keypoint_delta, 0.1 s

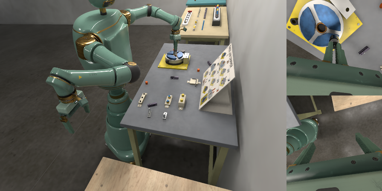R -326 531 521, 0 100 0, -31 0 -95, 110. L 204 643 1382, 0 100 -1, 20 0 -98, 9. Base. Camera 805, -6 63 77, 100 10 0

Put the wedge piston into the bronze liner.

R500500500 L503509542499501509503501492 B500500500
